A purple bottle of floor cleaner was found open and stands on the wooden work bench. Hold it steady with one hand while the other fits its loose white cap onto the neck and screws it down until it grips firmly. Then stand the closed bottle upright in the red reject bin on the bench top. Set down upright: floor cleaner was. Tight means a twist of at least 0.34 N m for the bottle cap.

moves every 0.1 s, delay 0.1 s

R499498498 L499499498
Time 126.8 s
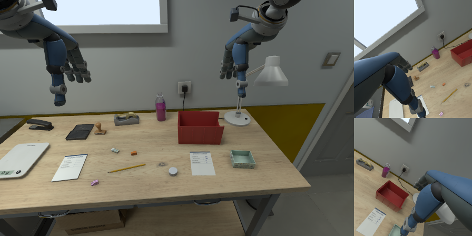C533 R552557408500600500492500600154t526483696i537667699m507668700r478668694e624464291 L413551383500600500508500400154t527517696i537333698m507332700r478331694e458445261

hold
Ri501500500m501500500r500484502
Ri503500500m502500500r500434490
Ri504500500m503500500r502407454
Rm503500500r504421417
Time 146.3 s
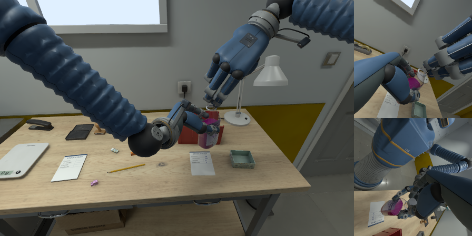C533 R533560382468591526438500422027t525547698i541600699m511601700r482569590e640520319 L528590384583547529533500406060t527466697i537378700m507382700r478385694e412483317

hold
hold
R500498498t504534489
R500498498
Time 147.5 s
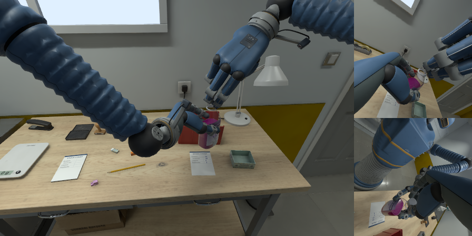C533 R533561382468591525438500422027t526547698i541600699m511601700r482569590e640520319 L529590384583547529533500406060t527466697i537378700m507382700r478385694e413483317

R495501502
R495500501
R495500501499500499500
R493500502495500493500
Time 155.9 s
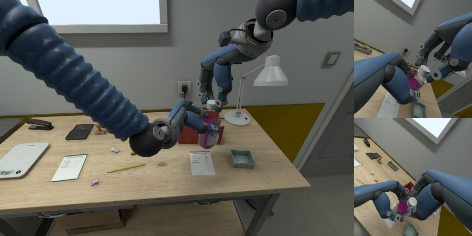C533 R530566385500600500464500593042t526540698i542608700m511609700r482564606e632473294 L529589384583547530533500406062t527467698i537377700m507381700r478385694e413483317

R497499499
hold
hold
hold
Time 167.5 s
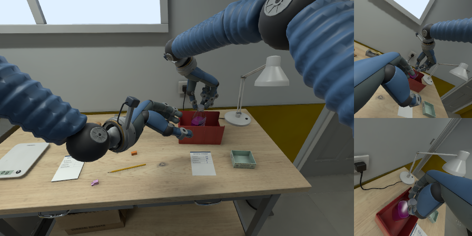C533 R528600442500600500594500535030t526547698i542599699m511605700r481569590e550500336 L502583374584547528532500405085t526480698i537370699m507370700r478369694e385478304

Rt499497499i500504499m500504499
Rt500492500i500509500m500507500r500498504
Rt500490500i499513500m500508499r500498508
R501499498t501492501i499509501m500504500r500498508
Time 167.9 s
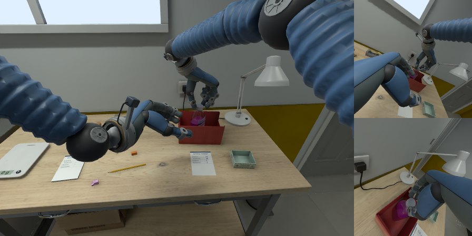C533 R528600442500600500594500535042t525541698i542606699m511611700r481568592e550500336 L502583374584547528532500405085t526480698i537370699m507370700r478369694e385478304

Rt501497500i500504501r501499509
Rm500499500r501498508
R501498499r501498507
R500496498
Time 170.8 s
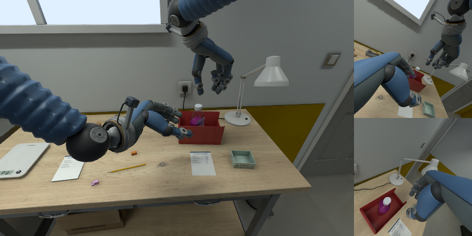C533 R533569420500600500594500535050t526537698i542612700m511613699r482565606e562470318 L501583374584547528532500405085t526480698i537370699m507370700r478369694e385478304

hold
hold
hold
hold
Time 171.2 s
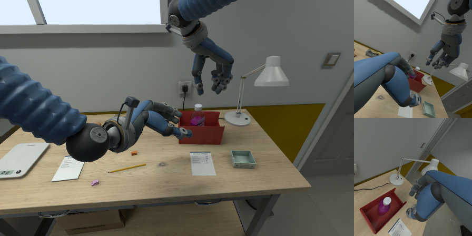C533 R533569420500600500594500535050t526537698i542612700m511613699r482565606e562470318 L501583374584547528532500405085t526480698i537370699m507370700r478369694e385478304

hold
hold
hold
hold
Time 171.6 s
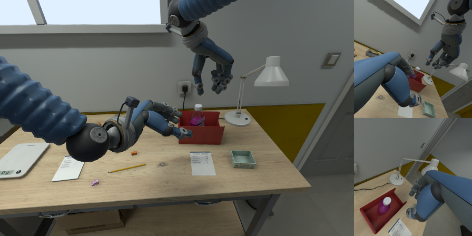C533 R533569420500600500594500535050t526537698i542612700m511613699r482565606e562470318 L501583374584547528532500405085t526480698i537370699m507370700r478369694e385478304

done
